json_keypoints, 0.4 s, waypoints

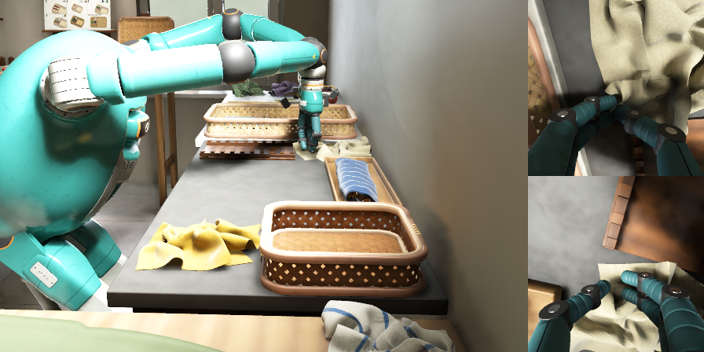R 583 103 34, 0 2 -100, -33 94 2, 12, tips 0 -15 145, 12 14 147, -12 14 147. L 582 235 37, 2 8 -100, -19 -98 -8, 0, tips 0 6 143, 12 -8 146, -12 -8 146. Base. Camera 531 -1445 391, -4 96 -27, 100 4 0
{"right": {"points": [583.8, 100.5, 153.8, 588.7, 87.4, 33.5, 578.2, 117.9, 34.1], "thumb": [0.0, -15.1, 145.5], "index": [11.5, 14.3, 146.9], "middle": [-11.5, 14.1, 146.8]}, "left": {"points": [580.0, 224.9, 156.8, 580.3, 224.9, 36.4, 584.1, 244.5, 38.1], "thumb": [0.0, 6.0, 143.0], "index": [11.5, -7.7, 145.8], "middle": [-11.5, -8.1, 145.8]}, "base": [0.0, 0.0, 0.000]}

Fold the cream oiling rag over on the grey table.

{"right": {"points": [580.3, 108.3, 154.4, 589.0, 82.7, 35.2, 575.4, 126.5, 33.6], "thumb": [0.0, -22.0, 145.5], "index": [11.5, 20.6, 146.8], "middle": [-11.5, 20.8, 146.7]}, "left": {"points": [580.1, 224.8, 156.6, 580.4, 224.9, 36.2, 584.2, 244.4, 37.8], "thumb": [0.0, -5.2, 137.7], "index": [11.5, 2.4, 141.2], "middle": [-11.5, 2.8, 141.0]}, "base": [0.0, -0.1, 0.000]}
